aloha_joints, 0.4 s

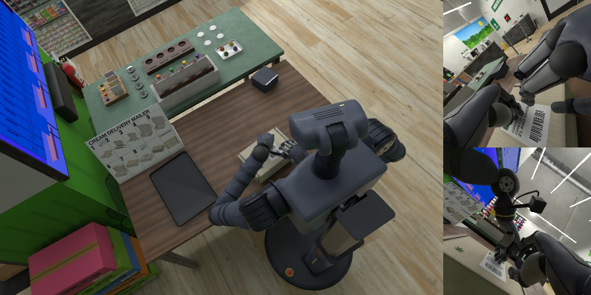R joints -5 37 -75 131 -83 -70 86, 327 -57 937, 78 12 -62, 61 9 78, 25, tips 15 27 124, 21 67 126, 4 67 125, -12 67 121, -27 70 109. L joints 28 26 -63 123 16 -67 30, 405 -34 895, 13 -12 -98, -70 69 -18, 0, tips 13 -61 116, 20 -46 122, 4 -45 121, -12 -51 122, -28 -53 109. Torso joints 750. Base. Camera -156 301 2111, 50 -9 -86, -49 -85 -19
[0.484, 0.458, -1.092, 2.142, 0.278, -1.170, 0.520, 0.00, 0.013, -0.061, 0.116, 0.020, -0.046, 0.122, 0.004, -0.045, 0.121, -0.012, -0.051, 0.122, -0.028, -0.053, 0.109, -0.093, 0.648, -1.309, 2.287, -1.455, -1.216, 1.493, 0.26, 0.015, 0.027, 0.124, 0.021, 0.067, 0.126, 0.004, 0.067, 0.125, -0.012, 0.067, 0.121, -0.027, 0.070, 0.109, 0.750, 0.000, 0.000, 0.000]

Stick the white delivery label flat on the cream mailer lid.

[0.459, 0.427, -1.116, 2.145, 0.225, -1.187, 0.536, 0.00, 0.019, -0.071, 0.110, 0.020, -0.037, 0.118, 0.005, -0.043, 0.120, -0.012, -0.051, 0.122, -0.028, -0.052, 0.109, 0.047, 0.933, -1.191, 2.450, -1.060, -1.063, 1.472, 0.40, 0.015, 0.019, 0.124, 0.021, 0.074, 0.126, 0.004, 0.074, 0.125, -0.012, 0.074, 0.121, -0.027, 0.077, 0.109, 0.750, 0.000, 0.000, 0.000]
